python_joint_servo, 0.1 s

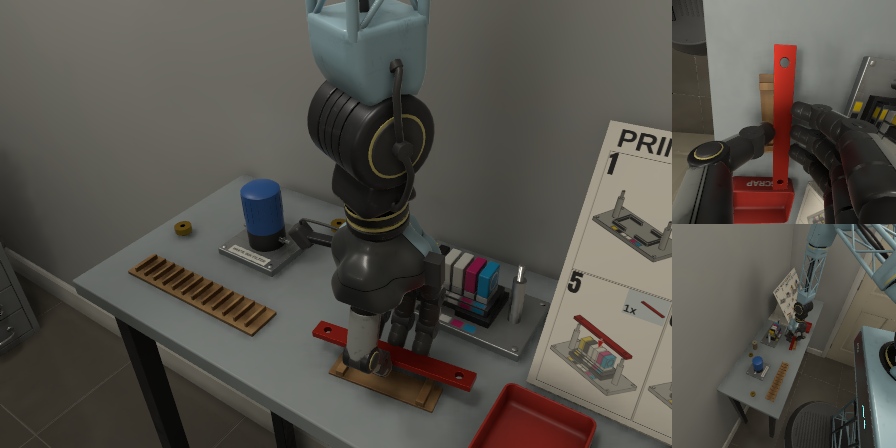R joints 53 66 2 114 -21 -4 -29, 406 -413 50, 9 -2 -100, 100 -4 9, 16, tips 0 -23 175, 30 16 177, 0 17 177, -30 17 178. Torso joints 805. Camera -22 -605 536, 71 42 -56, 47 -88 -6
arm.servo_j([0.929, 1.156, 0.032, 1.983, -0.361, -0.071, -0.512])
arm.gripper.move(0.016)
arm.move_thumb(0.000, -0.023, 0.175)
arm.move_index(0.030, 0.016, 0.177)
arm.move_middle(0.000, 0.017, 0.177)
arm.move_ring(-0.030, 0.017, 0.178)
torso.move(0.805)

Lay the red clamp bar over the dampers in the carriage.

arm.servo_j([0.810, 1.116, -0.045, 2.078, -0.194, -0.323, -0.571])
arm.gripper.move(0.002)
arm.move_thumb(0.000, -0.001, 0.166)
arm.move_index(0.030, 0.004, 0.173)
arm.move_middle(0.000, 0.004, 0.173)
arm.move_ring(-0.030, 0.004, 0.173)
torso.move(0.804)
